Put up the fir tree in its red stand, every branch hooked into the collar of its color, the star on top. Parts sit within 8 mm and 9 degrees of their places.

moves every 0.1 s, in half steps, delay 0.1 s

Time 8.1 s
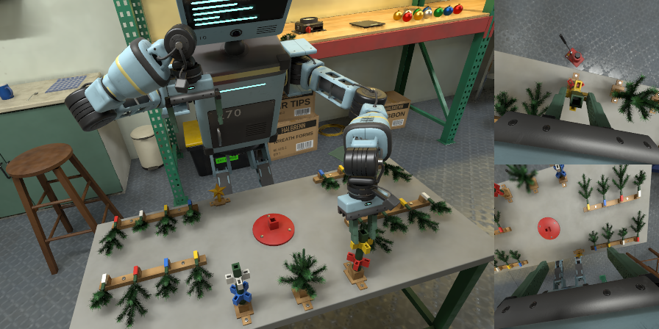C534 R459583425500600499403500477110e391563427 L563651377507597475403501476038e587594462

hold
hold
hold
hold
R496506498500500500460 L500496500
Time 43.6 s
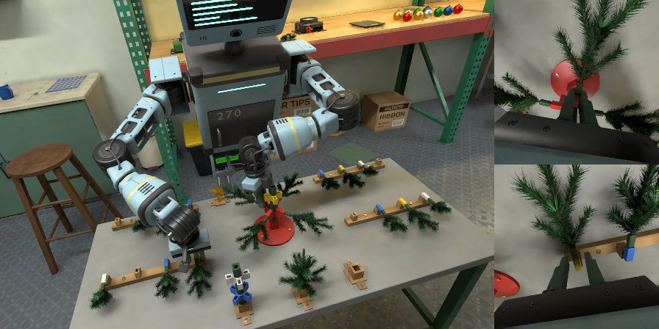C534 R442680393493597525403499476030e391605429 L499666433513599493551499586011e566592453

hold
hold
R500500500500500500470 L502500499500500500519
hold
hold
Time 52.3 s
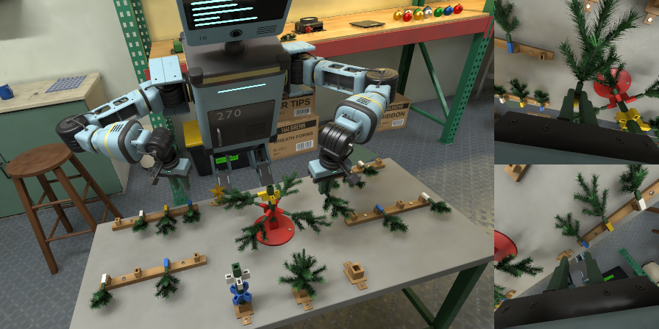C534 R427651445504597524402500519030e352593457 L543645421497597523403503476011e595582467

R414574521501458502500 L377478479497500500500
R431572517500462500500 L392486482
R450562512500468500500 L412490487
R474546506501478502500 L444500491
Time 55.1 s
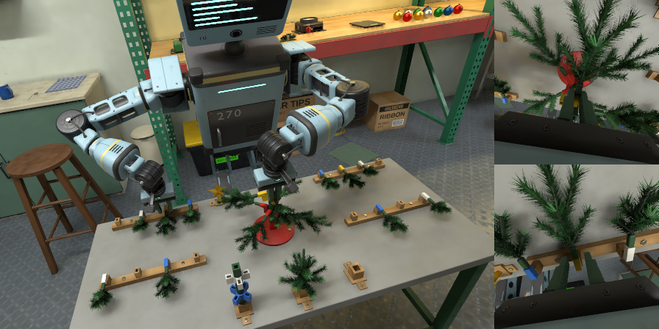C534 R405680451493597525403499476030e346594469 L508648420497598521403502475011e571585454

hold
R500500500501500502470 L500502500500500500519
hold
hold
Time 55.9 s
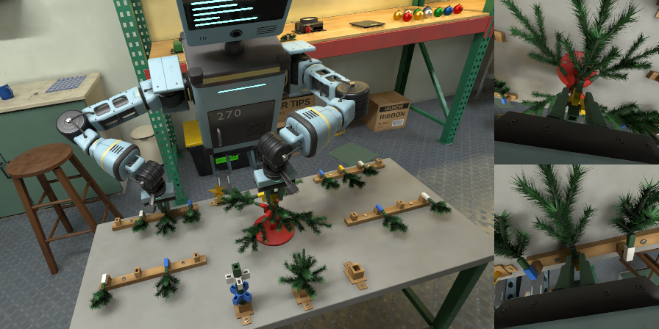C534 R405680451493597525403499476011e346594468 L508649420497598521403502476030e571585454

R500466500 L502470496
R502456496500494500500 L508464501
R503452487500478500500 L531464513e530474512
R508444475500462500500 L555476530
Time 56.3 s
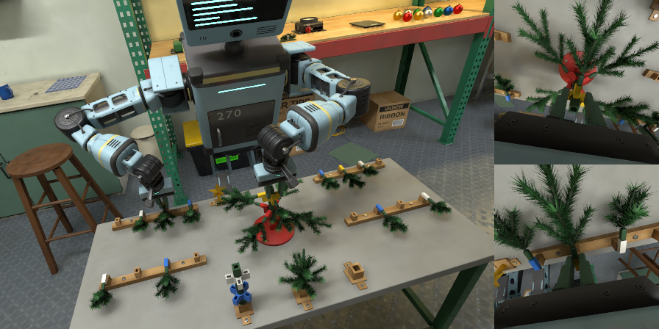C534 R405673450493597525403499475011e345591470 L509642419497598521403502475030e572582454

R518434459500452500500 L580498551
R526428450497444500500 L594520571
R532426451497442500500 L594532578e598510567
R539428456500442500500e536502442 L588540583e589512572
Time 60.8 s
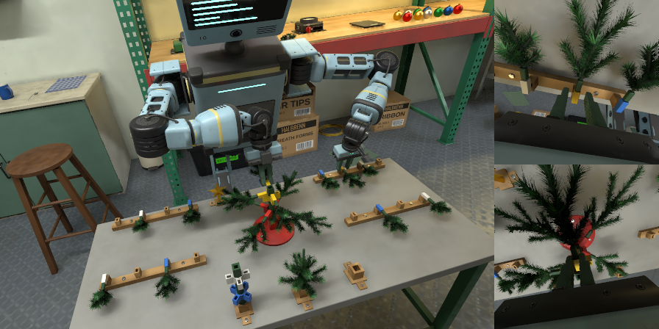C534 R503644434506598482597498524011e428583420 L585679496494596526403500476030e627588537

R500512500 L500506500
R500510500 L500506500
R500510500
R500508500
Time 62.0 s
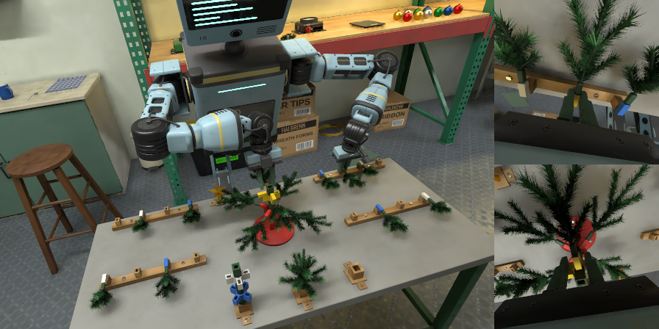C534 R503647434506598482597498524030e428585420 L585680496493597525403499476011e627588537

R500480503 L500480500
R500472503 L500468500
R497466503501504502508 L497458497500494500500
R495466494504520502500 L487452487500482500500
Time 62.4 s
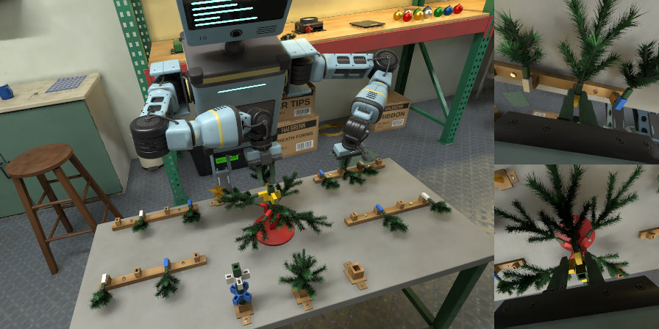C534 R503643435506598482597498524030e428583420 L584676496493597525403500476011e627587539

R492470484504536502500 L473450473499468498500
R486476467507552502500 L452454451499458498500
R482482453508562501500 L436458434499452498500
R481490446510566500500e479496499 L429462426497450500500e500498418
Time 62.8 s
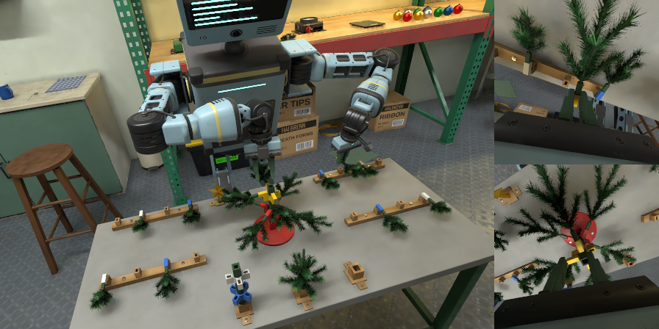C534 R501636431501599485600499498038e427580420 L578665490489597522411500455011e627586536

R480494444509566498500 L427464426497452500500
R480496444507566496500 L425464424498452501500
R480498444509566495500 L425464424498452501500
R480498441509564495500 L425462424499452498500
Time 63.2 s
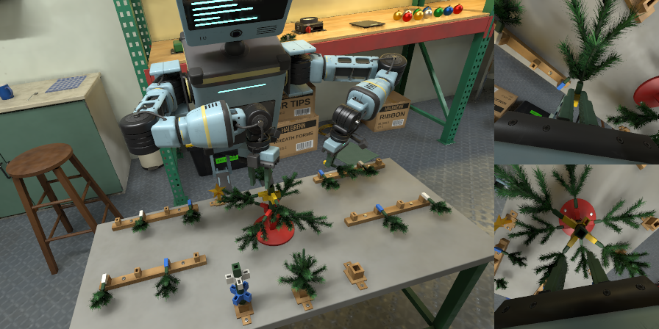C534 R497635419497600492586499449038e422580419 L562657473483597516433500426011e626586517

R480498441506564495500 L425462424499454498500e471486408
R480500441505566493500 L425462424497454500500
R482500440504566492500e476500502 L425462424497454500500
R482500440504564492500 L425462427499454498500
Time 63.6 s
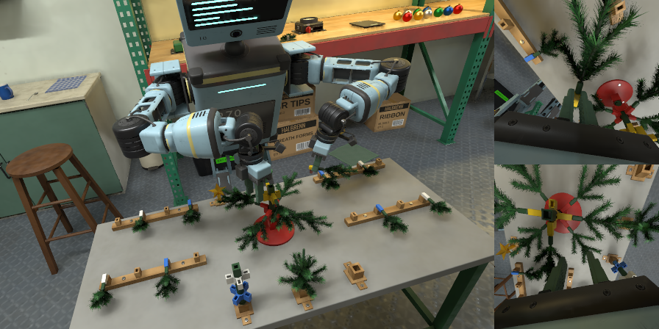C534 R492634406500600499551499414038e417582419 L545649457479597509463500407011e619583496

R483498439501564492500 L425462427499452498500
R483502439501564492500 L425468430499452498500
R484500436500566490500 L428472434499454498500e440480430
R484500436498566491500 L440484446502458499500e446484443
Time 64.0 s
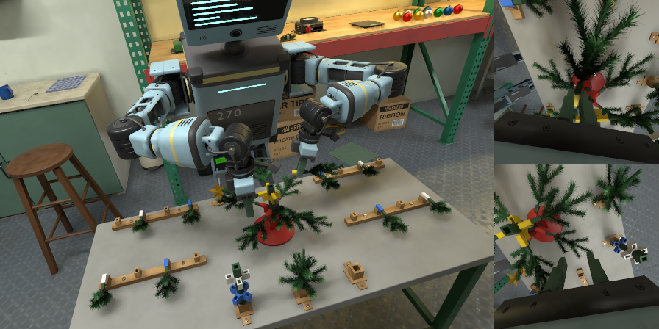C534 R488634392506600499503499400038e413583420 L528641441479598501498500400011e607580478

R484500436498564491500 L453494461500466500500e457484460
R485500435495564491500 L471506477500480500500e466464474
R485504435494566492500 L487510487499490498500e479452486
R484506433495566494500 L496506495e492470496
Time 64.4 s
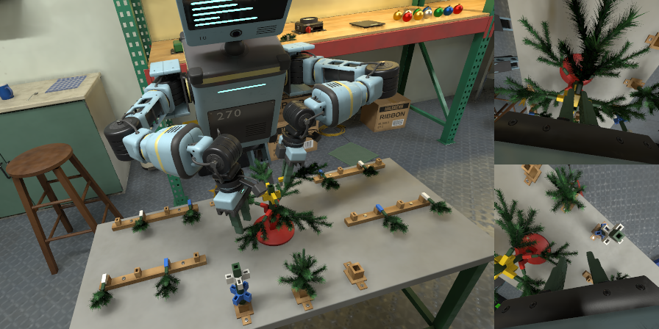C534 R484634378511599493454499411038e411584420 L518639432481598496523501403011e596575468

R486508432494564492500 Le497490500
R488510435492564494500
R489518442492560496500
R492522455493552498500
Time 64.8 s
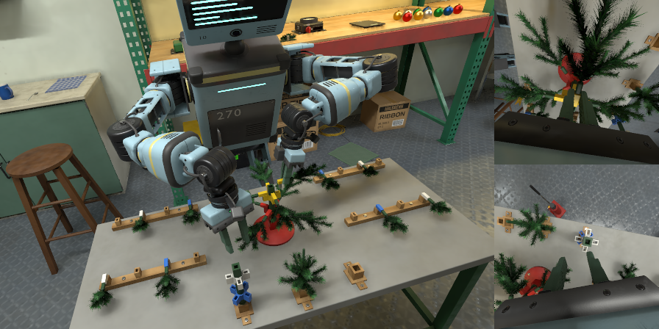C534 R480636363510598482417499444038e414585420 L517640431481598495524500403011e595570468

R496522470493542498500
R495520484496528498500
R498516494497516500500e504500499
hold
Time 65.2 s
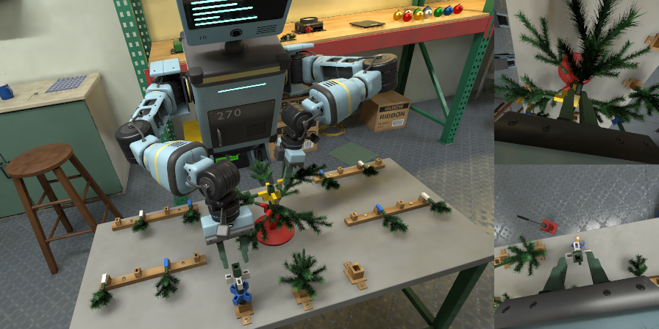C534 R478641356505597476404498474038e418587420 L517640431481598495524500403011e595571468

hold
R500500500
hold
R500502500 L499500498
R500506500499500498500 L494504499501500502500e492484496
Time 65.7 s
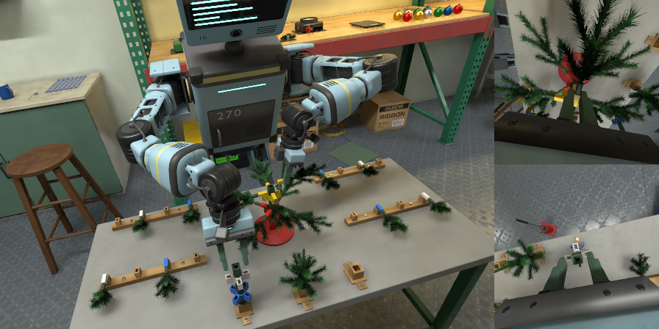C534 R478642356504597475403498477038e418587420 L517640431481598495524500403011e595571468

R499510498 L492506499500500503500e486466496
R499510498 L492506499e487464497
R500510497 L492506499e486472496
R502512499 L492506499501500502500e485480494
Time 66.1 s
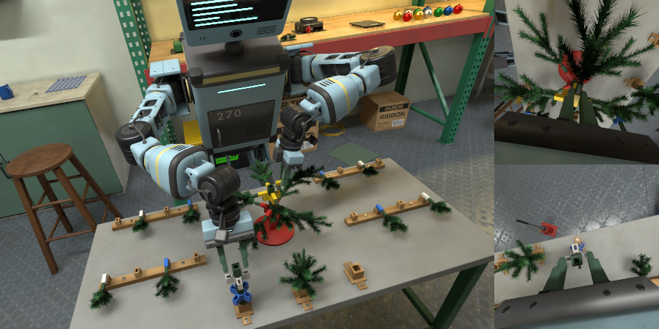C534 R478644355505596474403499477038e418588420 L516641431480598495524500403011e593565467

R500512500 L493506498e489482496
R499510498 L497510500e493488498
R499510498 L500510500e496496498
R500508500 L502510499e496496498
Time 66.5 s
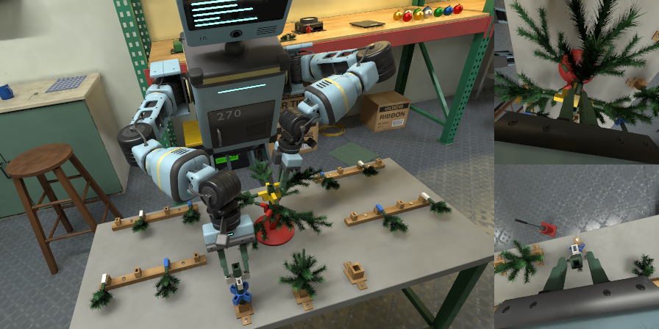C534 R478646355505596474403499477038e418589420 L515643431480598496524501403011e590562466

R501512502 L500512500e495498497
R500510500 L500510500e496496498
R500510500 L500510500e496496498
R500510500 L500512500e496494498
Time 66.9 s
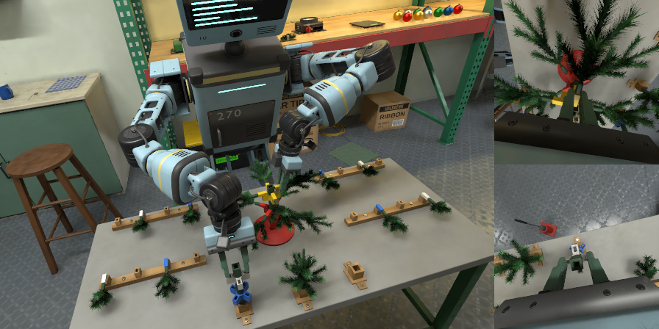C534 R478648355505596474403499476038e418590420 L515646430480598496524501403011e589561465

R500510500 L498512501e496494498
L500512500e495496497
L500510500e496496498
hold
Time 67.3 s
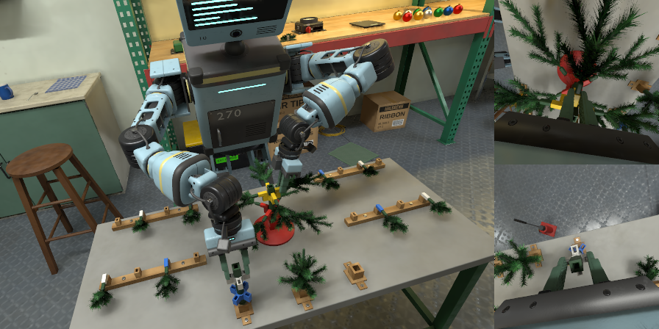C534 R478650355505596474403499476038e418591420 L515648431480598496524501403011e588560465

hold
hold
R500500500500500500462 L500500500500498500519
hold
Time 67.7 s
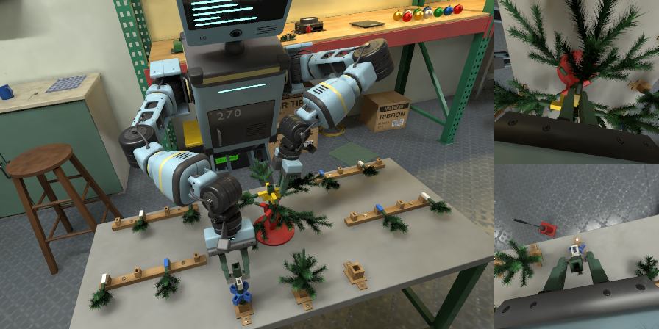C534 R478650355505596474403499476036e418591420 L515649431480598496525501403013e587560465

hold
hold
R500496500 L500496500
R500488500 L500488500
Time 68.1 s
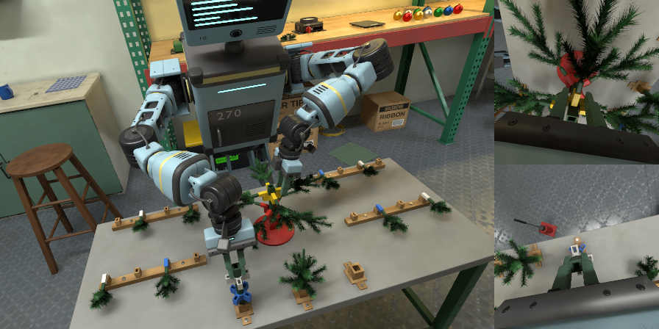C534 R478650355505596474403499476019e418591420 L515648431480598495525501403030e587560465

R500474500 L503480500
R500458500 L504470502
R501446507 L510462502500506500500
R502436522 L525456503498518501500
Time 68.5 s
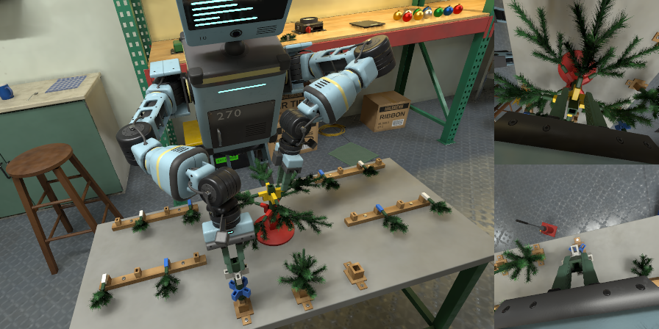C534 R478643355505596474403499477019e418588420 L515643431479598495525501403030e589558466

R505428545 L545456502498530501500
R511420571e466456502 L572464503500542500500
R518416589 L592474502501550502500
R522418596 L601490503501554502500e556522550
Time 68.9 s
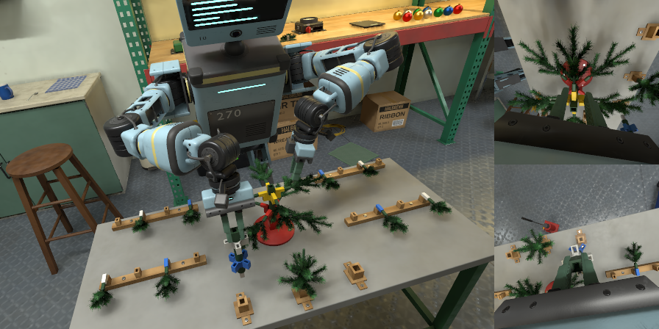C534 R480627367505596473403499477019e412581420 L528634431478598500499500400030e597557473

R528424598 L605506505501554502500e549524545
R532428600 L605518502500552500500e540526540
R538432601 L605530502500552500500e535530533
R545434600 L603536503500550500500e528534528
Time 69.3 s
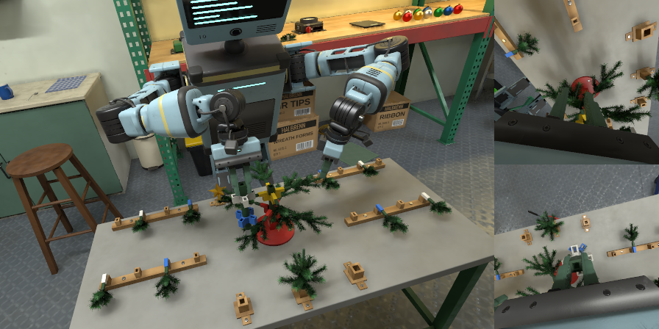C534 R487610389506596473403499477019e410571421 L551636431479597509460500408030e609563484

R551438600e547460503 L603542503501550502500e523532525
R557444601e556456506 L602548502500548500500e516528520
R557462598e560464508 L598558503500548500500e510532510
R550492586e552470510 L595570505503546500500e508536506
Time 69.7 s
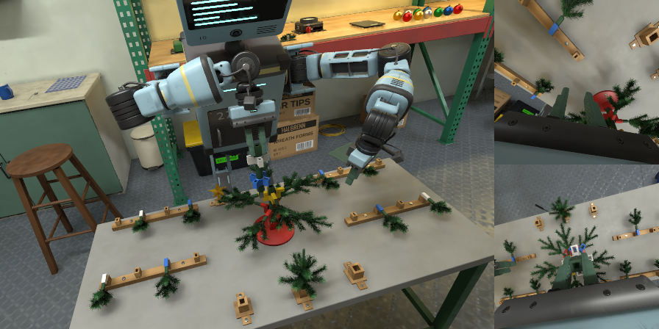C534 R499597410506596474403499477019e420563421 L573646432483597517429500429030e614570489

R537502565e534466511 L591568501500546500500e504532502
R519514539e518484506 L585576503500546500500e500534497
R508516519502500499500e507502499 L574578502500542500500
Re502504499 L556570499500536500500
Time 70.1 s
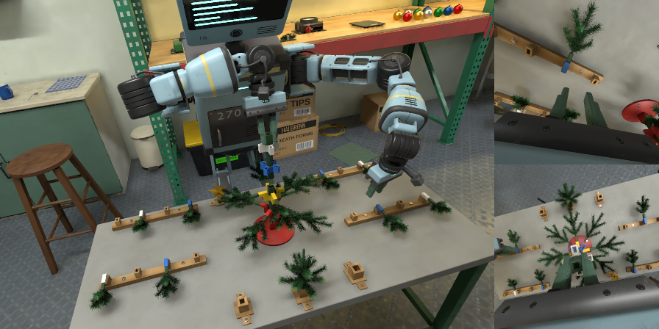C534 R506598423506596474403500477019e429557423 L593663433489597523410500457030e615578490

L536560499499528498500
R500500500 L520542502499518498500
L507522499499510498500
L500510500
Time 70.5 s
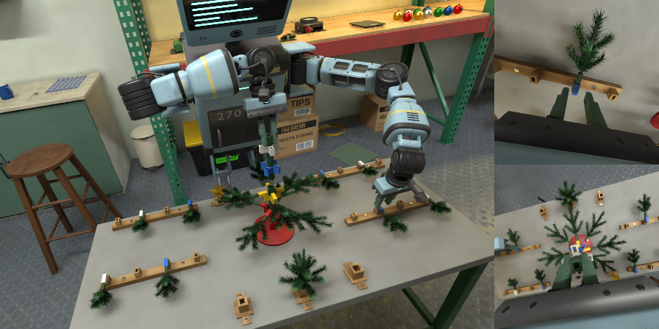C534 R507599423506596474403500477019e429558423 L600674433493597525403500475030e614584487

hold
hold
L500500500
R500502503 L500502500
R499506506 L500506500
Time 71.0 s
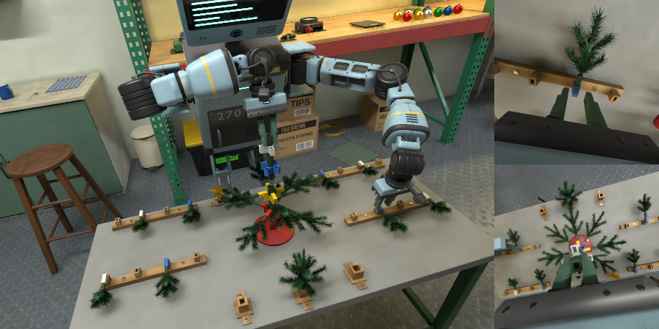C534 R507599423506596474403500477019e429558423 L600675433494597525403500476030e613585487

R498508507 L502508499
R499508508501498502500 L502508499
R499508508 L500508500
R499508508 L500508500
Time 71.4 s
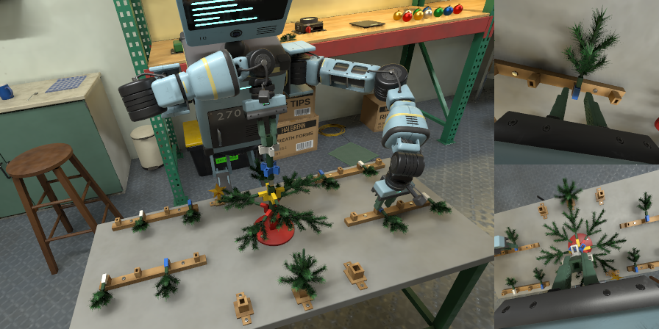C534 R506601425506597475403500476019e429559423 L601676433494597525403500476030e613586486

R498508507 L500506500
R500510503 L499506498
R500510500 L499506498
R500510500 L500506500
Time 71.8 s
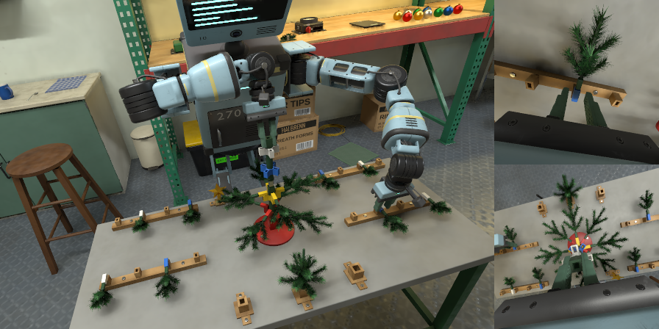C534 R506603426506597475403500476019e429560423 L600678433494597525403500476030e613587486

R500510500
R498512501 L500504500
R498512501 L500506500
R500510500 L500506500
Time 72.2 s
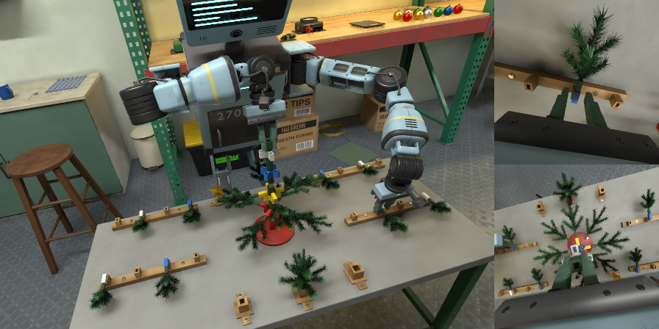C534 R506606426506597475403500476019e429561422 L600679433494597525403500476030e613587486

R500510500 L500506500
R500510500 L500506500
R500510500 L500506500
R500510500
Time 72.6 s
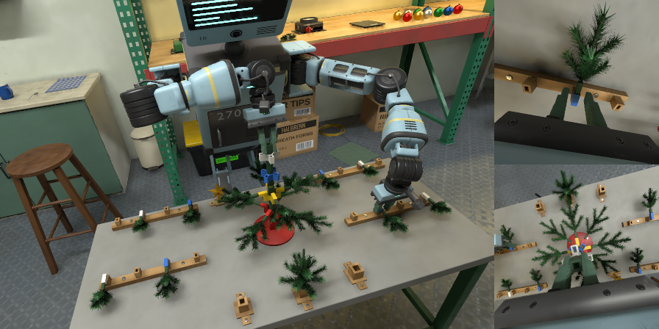C534 R506608426506597475403499476019e429562422 L601680433494597525403500476030e612588485

R500510500
R500508500
hold
hold
R500504500500500500521 L500500500501500502470
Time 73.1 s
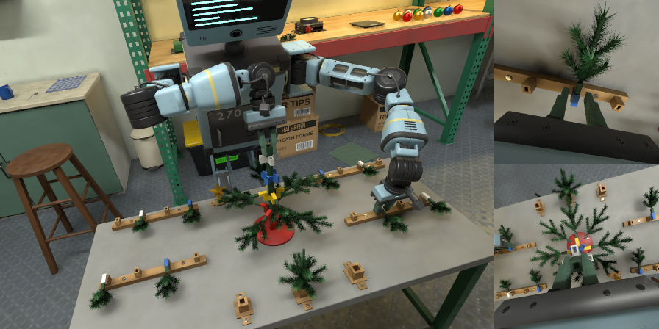C534 R506609426506597474403499476019e429563422 L600681433494597525403500476030e612588485

hold
hold
hold
hold
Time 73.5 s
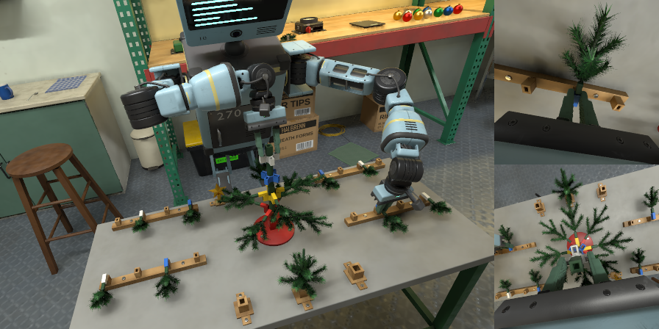C534 R506610426506596474403500476040e429564422 L600681433493597525403500476011e612589485

hold
R500498500 L500498500
R498490501 L500490500
R500480503 L500480500
R499470506 L500468500
R493464504503500500488 L497456500500498500500e506472508
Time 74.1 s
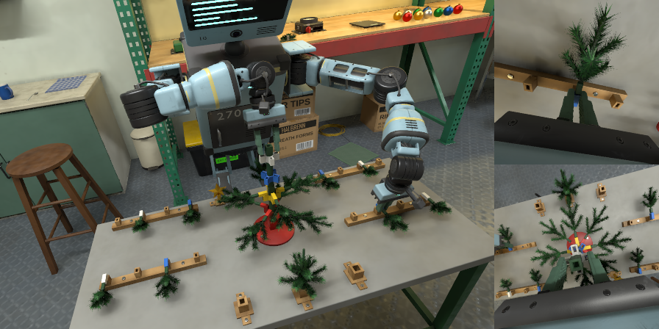C534 R506608426506597475403499476040e429563422 L600678433493597525403500476011e613588486

R473464496506500501500 L485440497502492499500
R448474483510500502500 L467426494499484498500
R422502468514500504500e422510496 L441416491499478498500
R406532458517500505500 L420412488500476500500
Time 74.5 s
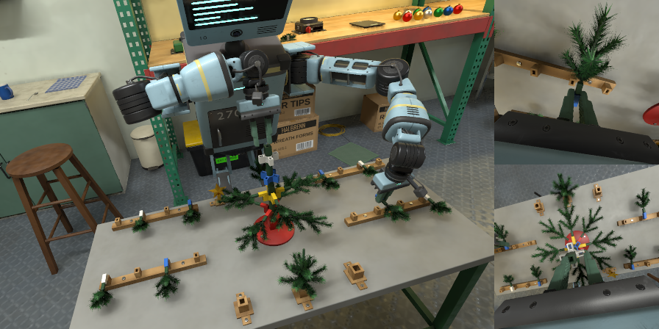C534 R500600425505598479403500476028e423560422 L597666432493597524405500469011e614581488

R406556455517500505500 L406416486500474500500
R412570456515500506500 L402422487500474500500e484460480
R418574456514500504500 L401426486500474500500e478456476
R422576458513500503500 L398430485500474500500e472464469
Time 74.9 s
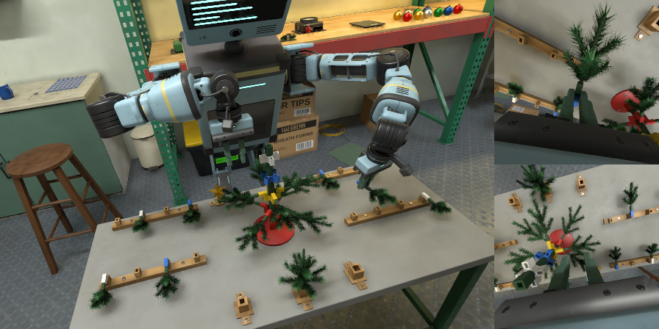C534 R480611416502600491403500476028e403569422 L577647429489597522413501451011e612572486

R425580458513500503500e437540518 L394434484498474501500e468464467
R425584458512500506500 L392438485498472501500e462462463
R423580457511500504500 L391440483500472500500
R423584459513502503500 L388450486500474500500
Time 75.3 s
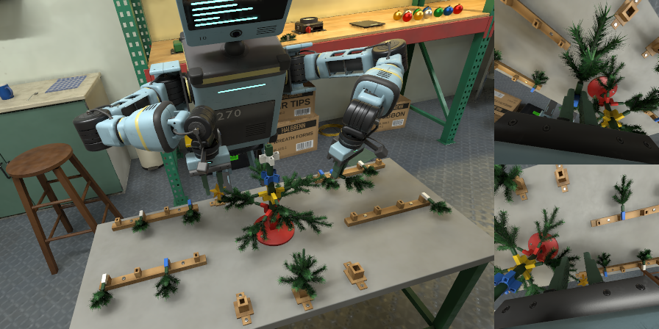C534 R462629407499600501403499476028e389579426 L554632426485597518424500435011e605563479

R423580459513502503500 L386452484499472498500
R422580461511500504500 L392460488499472498500e440466461
R420580459511500504500 L404472490498476501500e445472467
R420578459511500504500 L424486492498480501500e453480474
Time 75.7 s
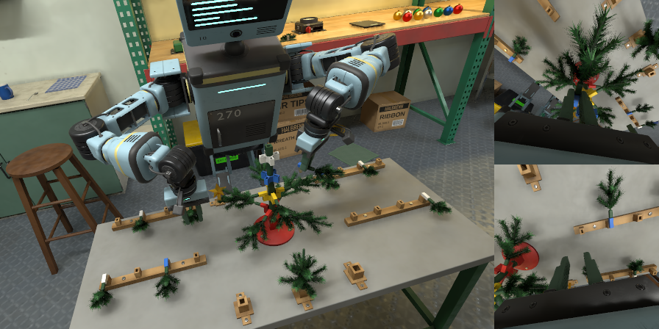C534 R444648398497599511403499476028e380588431 L529622423483597514440501420011e592556470

R420576462511500504500 L452502495500486500500
R423572465510500502500 L476510496
R439564472510500502500 L493508498500498500500
R456552481508500504500e510514497
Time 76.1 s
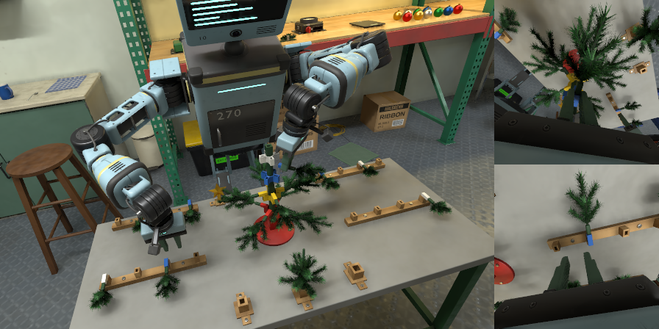C534 R426664390495598520403499476028e378594433 L517621422481598512448501414011e585554465

R476536489504500502500
R491522495503500500500
R497512500
hold
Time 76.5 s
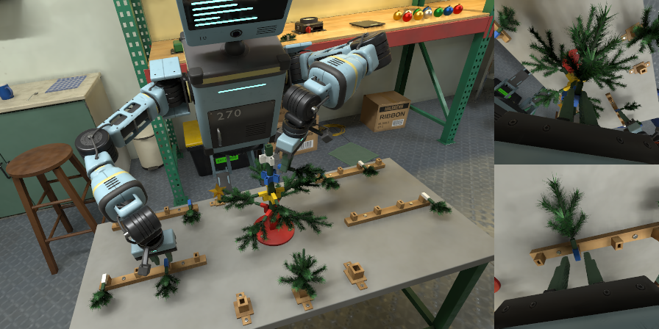C534 R420673387493597525403500476028e380597432 L517621422481598512449501414011e585554465

hold
hold
R500502500 L497500503
R500504500 L493502504
R501506502 L491504505
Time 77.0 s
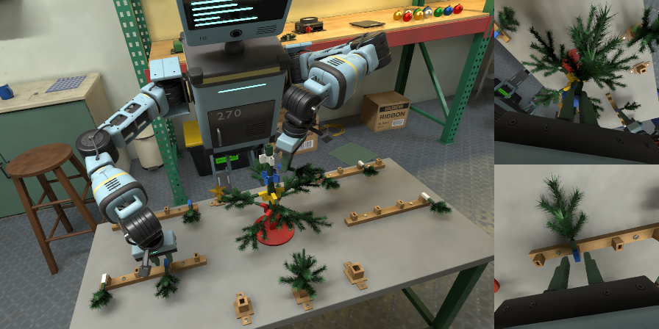C534 R419674387493597525403499476028e380597432 L517621422481598512449501414011e585554465

R501508502 L491506505
R500508500 L491506505
R500508500 L491504505499500498500
R500506500 L491504505
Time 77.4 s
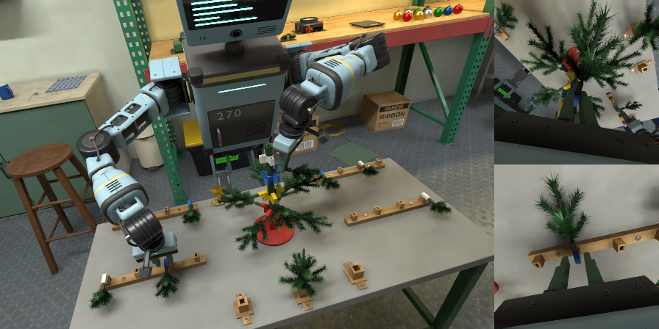C534 R419675387493597525403499476028e380598432 L515622423481598512449501414011e584554465

R500506500498500501500 L494506505
R500508500 L498510501
R500508500 L500510500
R500506500 L500510500
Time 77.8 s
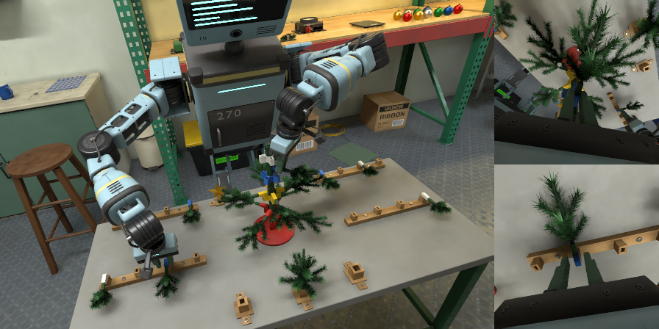C534 R419677388493597524403499476028e381599432 L514624424482598511449501414011e583554464

R500506500 L500512500
R500508500 L500512500
R500508500 L500512500
R500508500 L500510500
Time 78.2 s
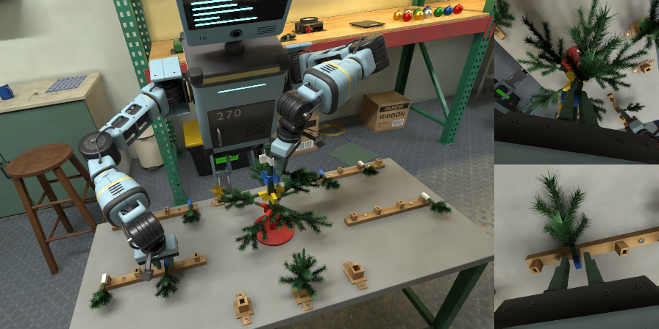C534 R419679387493597524403499476028e381599432 L514626424482598511449501414011e583555464

L500510500
L500512500
hold
hold
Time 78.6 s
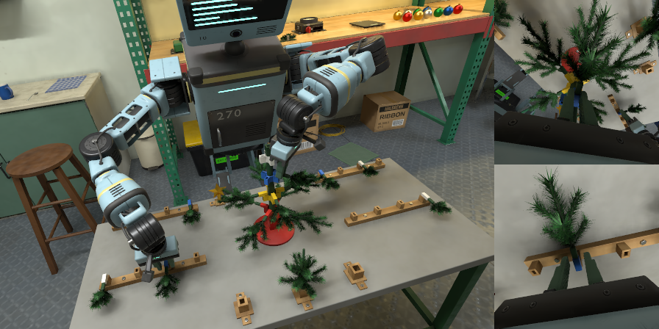C534 R419680387493597524403499476028e381600432 L514629424482598511449501414011e583557463

L500500500
hold
R500500500500500500472 L500500500500500500519
hold
hold
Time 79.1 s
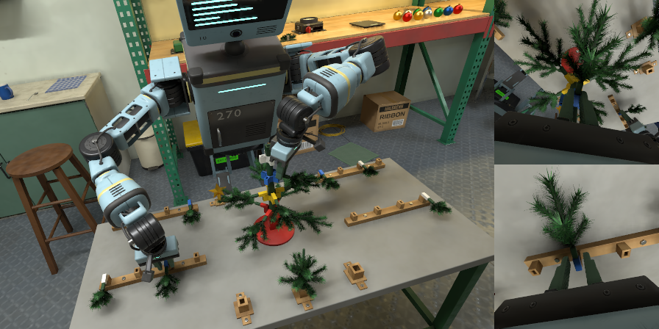C534 R419680387493597524403499476018e381600432 L514629424482598511449501414019e583557463

hold
hold
R500494500 L500494500
R500486500 L502486499
R500474500 L503474497
